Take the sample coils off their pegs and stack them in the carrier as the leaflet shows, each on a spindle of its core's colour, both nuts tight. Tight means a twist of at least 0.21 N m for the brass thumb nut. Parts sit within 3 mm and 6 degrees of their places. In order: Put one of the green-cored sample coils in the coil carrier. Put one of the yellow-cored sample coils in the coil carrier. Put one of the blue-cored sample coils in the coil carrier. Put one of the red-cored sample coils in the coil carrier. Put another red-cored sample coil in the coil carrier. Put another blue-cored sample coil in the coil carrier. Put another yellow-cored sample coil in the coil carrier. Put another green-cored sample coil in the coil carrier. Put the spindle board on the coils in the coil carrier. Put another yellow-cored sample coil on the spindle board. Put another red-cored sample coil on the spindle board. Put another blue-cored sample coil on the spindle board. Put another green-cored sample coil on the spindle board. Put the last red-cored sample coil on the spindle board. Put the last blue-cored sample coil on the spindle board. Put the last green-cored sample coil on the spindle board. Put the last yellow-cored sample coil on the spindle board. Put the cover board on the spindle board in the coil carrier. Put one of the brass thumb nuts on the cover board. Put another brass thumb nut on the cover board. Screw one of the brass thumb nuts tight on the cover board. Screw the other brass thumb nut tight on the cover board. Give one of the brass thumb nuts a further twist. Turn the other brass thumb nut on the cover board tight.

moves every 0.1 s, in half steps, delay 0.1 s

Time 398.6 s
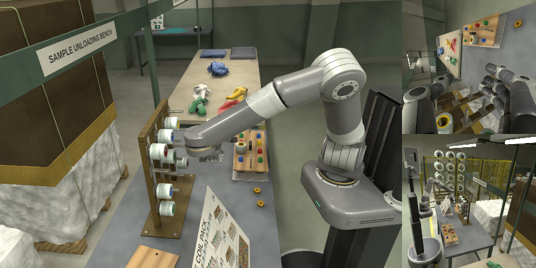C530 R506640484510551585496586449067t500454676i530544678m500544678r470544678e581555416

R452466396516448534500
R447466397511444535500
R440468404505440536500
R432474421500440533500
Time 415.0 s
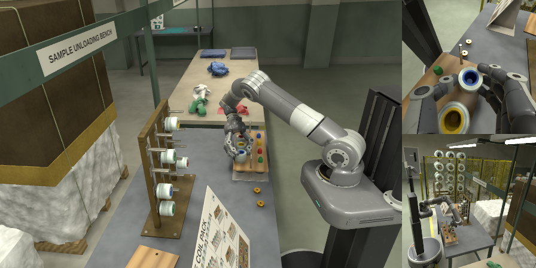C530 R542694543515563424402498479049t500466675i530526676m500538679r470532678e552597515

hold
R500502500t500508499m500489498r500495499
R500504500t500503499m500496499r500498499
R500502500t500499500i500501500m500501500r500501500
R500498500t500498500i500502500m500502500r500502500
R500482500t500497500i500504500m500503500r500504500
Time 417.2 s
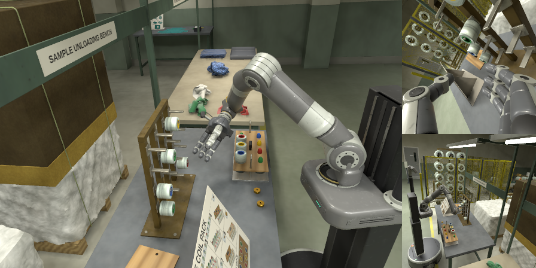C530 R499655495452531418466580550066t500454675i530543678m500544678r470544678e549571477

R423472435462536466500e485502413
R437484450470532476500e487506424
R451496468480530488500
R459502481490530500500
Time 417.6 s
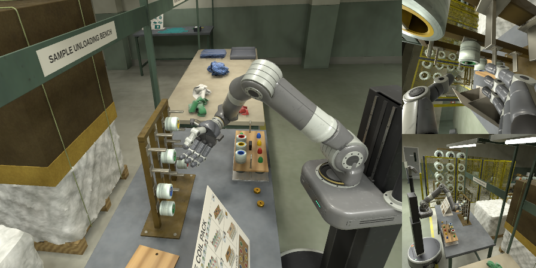C530 R483649482438523425500595530066t500454675i530543678m500544678r470544678e545571459

R460504486497530505500
R463504490500530508500
R467504493502528509500
R472504496503524507500e488536430
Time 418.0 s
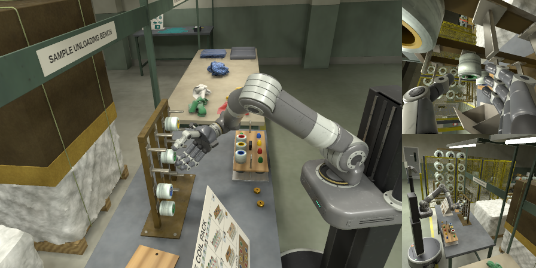C530 R472650479421518442504597525066t500454675i530543678m500544678r470544678e542577444

R476504499501520506500e490536439
R484502499501514504500e495522462
Re499508484
hold
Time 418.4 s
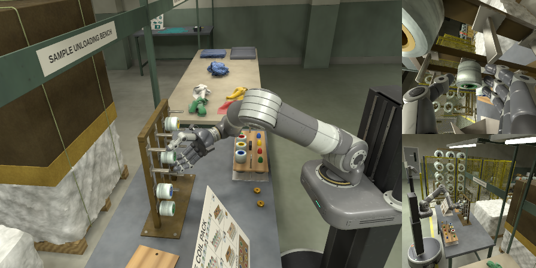C530 R468650479414516452504597526066t500454675i530543678m500544678r470544678e540583432

hold
Rt500502500i500498500m500498500r500498500
R500498500t500511500i500489500m500489500r500489500
Rt500512500i500488500m500488500r500488500
R500498500t500511500i500489500m500489500r500489500
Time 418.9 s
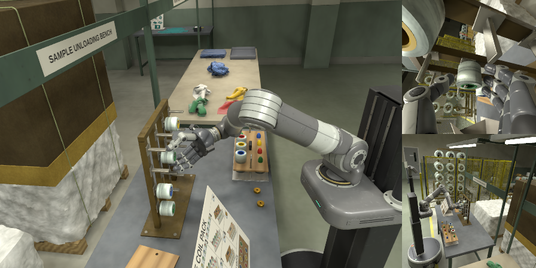C530 R468650479414516452504597526061t500457676i530541678m500542678r470541678e540583431

R500496500t500503500i500500499m500499500r500500499
R502496500t500510497i500498499m500494498r500498499
R506494499500496500500t500518494i500495498m500488497r500495498
R512490500498490498500m500487497
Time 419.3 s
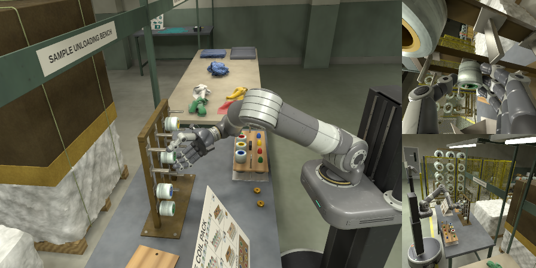C530 R468649479414516452504597526051t500464676i530533677m500538679r470533677e540582431

R522490504499482496500t500519495i500489498m500481496r500490499
R531494506499476494500t500518495m500480496
R537496508499472494500i500490498
R539494510500470492500t500518495i500492498m500482496r500493498
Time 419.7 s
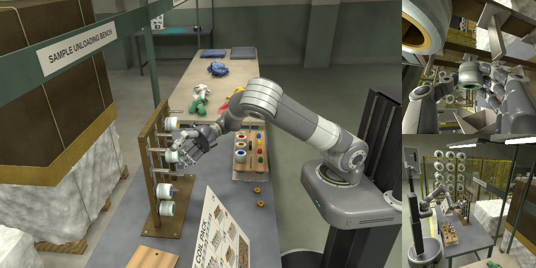C530 R473648479420518442504597525048t500467675i530530677m500538678r470530677e542577440

R536494513498474489500t500517495r500494498
R532494515497482487500t500516496i500493499m500483497
R524494513493498476500t500515496i500494499r500495499
R518496514487514463500e494510460
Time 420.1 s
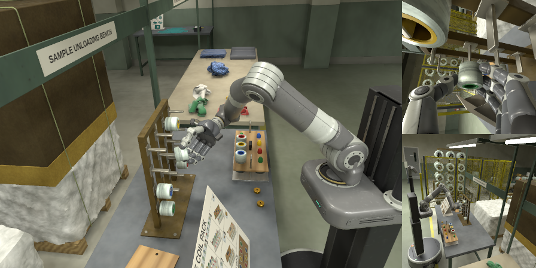C530 R481647481433522429507597524048t500467675i530530677m500538678r470530677e545571454

R516500520483526452500t500515496m500484496
R517502528481532445500t500514497
R521504539479536443500e490522457
R525506550479536441500
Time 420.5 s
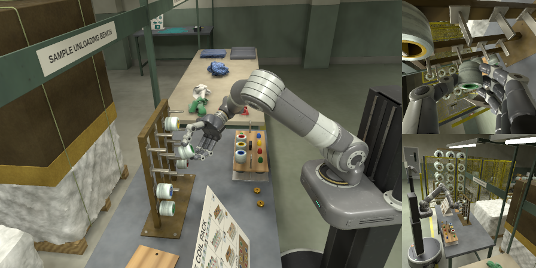C530 R485647486432538437543590508048t500466675i530530677m500538679r470530677e543575443

R528506563479536441500
R532510572479534441500t500514496i500495499m500485497r500496499e482520521
R540516586479534443500t500513496m500486497e482514547
R550516598479534443500t500513497i500496499r500497499
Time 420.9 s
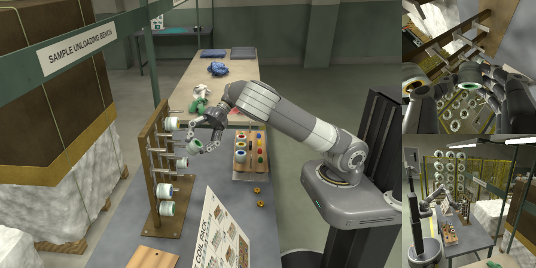C530 R492649499439558447576561478048t500466675i530530677m500538678r470530677e539580442

R552520604480532447500
R554520607485528454500e493508595
R557522610488524461500e502506602
R558522608488520467500
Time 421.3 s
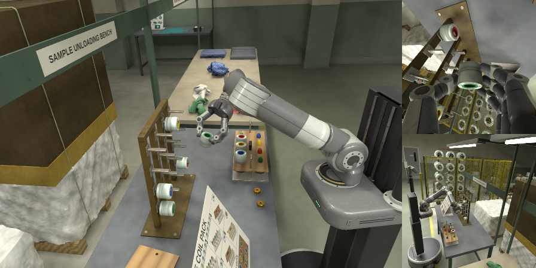C530 R503654522453573450585522452048t500466675i530530677m500538678r470530677e536583460

R558524608491516472500e513514607
R558524608494512478500e521514606
R560524606497508487500e526520603
R562528607499506494500
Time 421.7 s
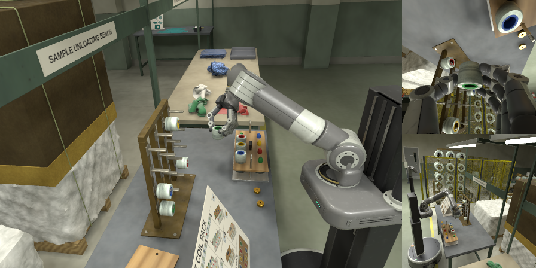C530 R515659543462577449581501441048t500466676i530530677m500537678r470530677e540586484

R560528604
R560530604
R560532604
R561536602e564536599
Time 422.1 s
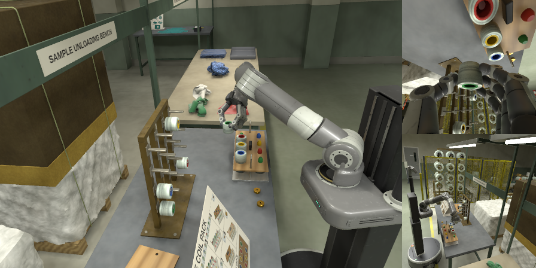C530 R529665566465578449579496439048t500466676i530530677m500537678r470530677e549593508

R559540600e569542594
R558542597
R550548584
R540552565
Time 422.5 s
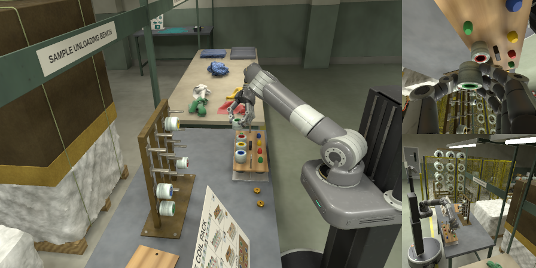C530 R544674591465578449579495439048t500466676i530530677m500537678r470530677e565603530

R521546537e536540534
R505538513e516518513
R498520502
R498506500
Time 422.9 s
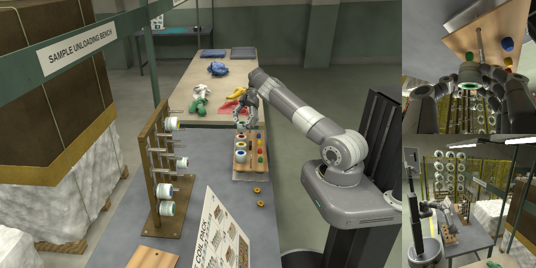C530 R550685601464578449579496439048t500466676i530530677m500537678r470530677e574613539

hold
hold
R498510500502500502500
R500524500
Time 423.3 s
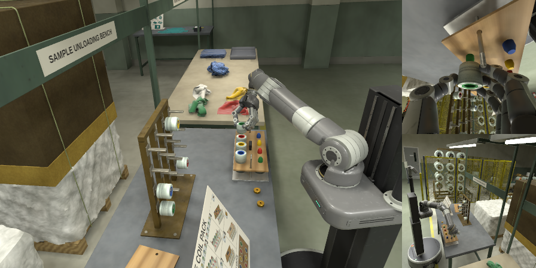C530 R550686601464579449579497439048t500466676i530530677m500537678r470530677e574614539

R502530498500500502500
R500528500
R500524500
R500520500
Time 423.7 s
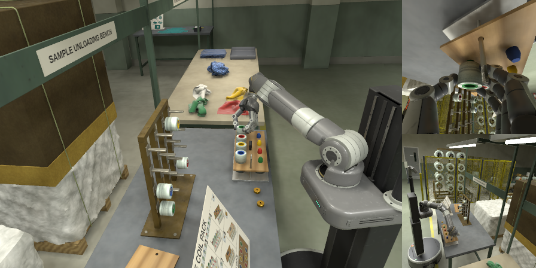C530 R550691601463578450579498439048t500466676i530530677m500537678r470530677e573617539

R500510500
hold
hold
hold
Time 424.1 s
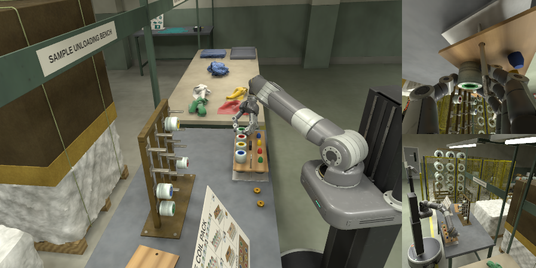C530 R550694601463578450579498439048t500466676i530530677m500537678r470530677e573618540

R500502498t500506499i500498500m500493499r500498500
Rt500499500i500499500m500499500r500499500
Rt500498500i500502500m500501500r500501500
R500496500t500497500i500503500m500503500r500503500
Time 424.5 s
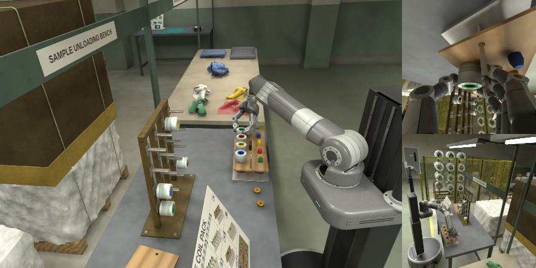C530 R550694601463578450579498439051t500464676i530530677m500538679r470531677e573618539

R500480500t500497500i500505500m500504500r500504500
R500460498t500492500i500510500m500508499r500509500
R497440493502498502500t500491500i500511500r500510500
R487430483503494507500t500493500m500502499
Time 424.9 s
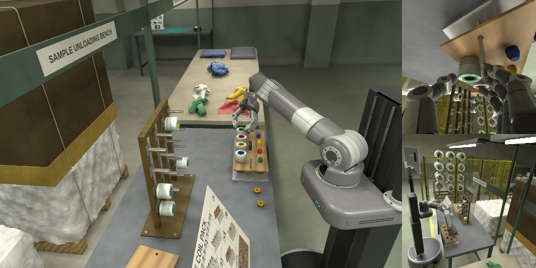C530 R550688601463578450579498439061t500459676i530537678m500544678r470537677e573615539

R464436464511486518500m500499500r500505501
R440452445518478530500
R423466427525470540500e449426428
R421476419528466544500i500501501e454432425
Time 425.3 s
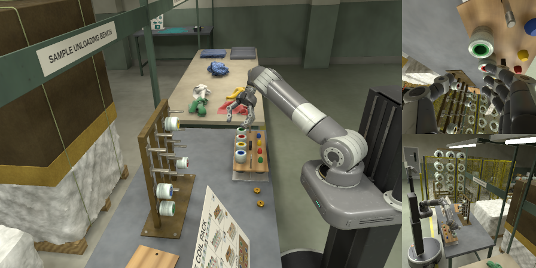C530 R540676592455576453584519450067t500454676i530543677m500545678r470544678e568601530

R418488412529464547500
R417498408531464549500
R420508404530462551500
R424516403530462551500
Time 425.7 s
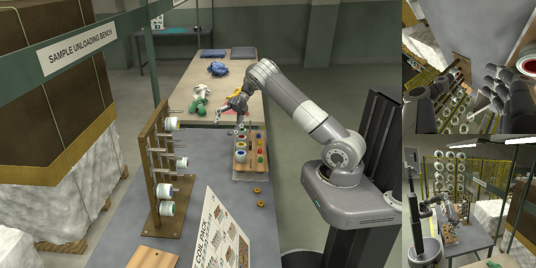C530 R521674572440567457579559483067t500454676i530544678m500544678r470544678e559586514

R426524403532462551500
R426532403532462551500
R430540402532462551500
R436546405532462551500
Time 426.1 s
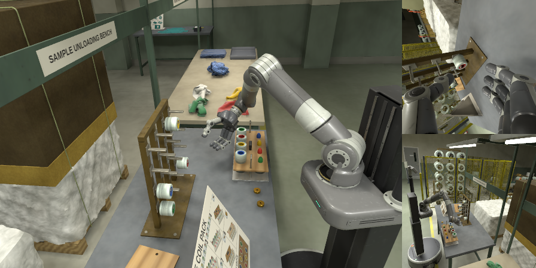C530 R504680550430553452549584521067t500454676i530544678m500544678r470544678e558580508

R442548415529466549500e483528511
R446548426524472542500
R452540445517484528500
R458528465509498516500
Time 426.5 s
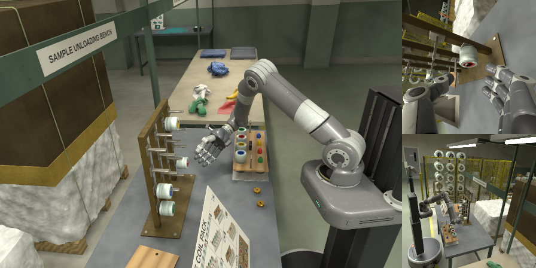C530 R491690532426539445511587547067t500454676i530544678m500544678r470544678e555585509

R459516479503516515500
R460510486503526517500
R463508490503528515500
R466506495502526513500
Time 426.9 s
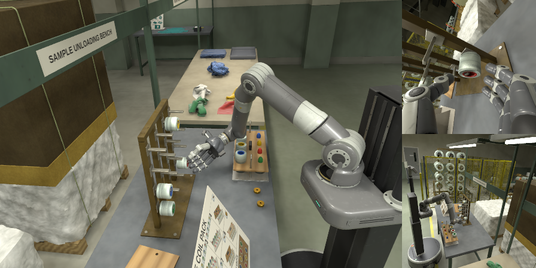C530 R481693528416531455506586550067t500454676i530544678m500544678r470544678e552588508

R472504498500522510500
R478504500500518508500
hold
R498500500500504502500
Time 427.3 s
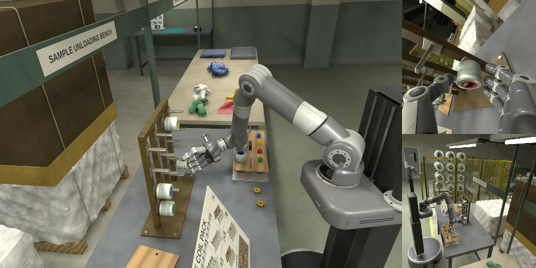C530 R475694527409525468507587549067t500454676i530544678m500544678r470544678e549589505

hold
hold
Rt500504500i500496500m500496500r500496500
R500498500t500512500i500488500m500488500r500488500
R500496500i500488500m500488500r500488500
